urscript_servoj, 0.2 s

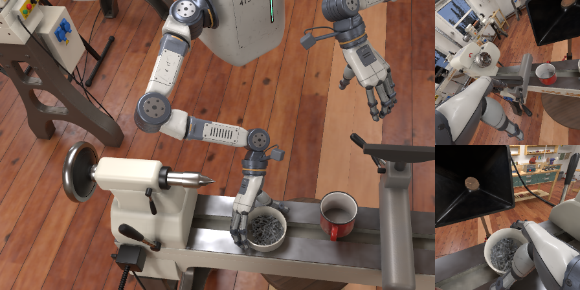R joints 71 53 -104 105 -164 83 -13, 522 -285 954, 64 7 -76, 17 -98 5, 96, tips 15 -25 116, 21 117 117, 4 118 117, -12 117 116, -28 113 96. L joints 94 25 -73 103 61 -98 72, 477 24 1172, 0 0 -100, -100 0 0, 96, tips 15 12 123, 21 -106 124, 4 -106 125, -13 -107 122, -28 -104 102. Torso joints 662. Camera 978 -536 2007, -57 22 -79, 52 84 -14
servoj([1.2469, 0.9205, -1.8163, 1.8317, -2.8616, 1.4454, -0.2248]) # right
rq_move(0) # right
set_thumb([0.015, -0.025, 0.116]) # right
set_index([0.021, 0.117, 0.117]) # right
set_middle([0.004, 0.118, 0.117]) # right
set_ring([-0.012, 0.117, 0.116]) # right
set_little([-0.028, 0.113, 0.096]) # right
servoj([1.6416, 0.4291, -1.2709, 1.8045, 1.0715, -1.7168, 1.2587]) # left
rq_move(0) # left
set_thumb([0.015, 0.012, 0.123]) # left
set_index([0.021, -0.106, 0.124]) # left
set_middle([0.004, -0.106, 0.125]) # left
set_ring([-0.013, -0.107, 0.122]) # left
set_little([-0.028, -0.104, 0.102]) # left
set_torso([0.662])

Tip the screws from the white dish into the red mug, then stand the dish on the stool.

servoj([1.2456, 0.9086, -1.8120, 1.8365, -2.8557, 1.4685, -0.2180]) # right
set_thumb([0.015, -0.021, 0.118]) # right
set_index([0.021, 0.114, 0.119]) # right
set_middle([0.004, 0.116, 0.120]) # right
set_ring([-0.012, 0.112, 0.119]) # right
set_little([-0.028, 0.109, 0.099]) # right
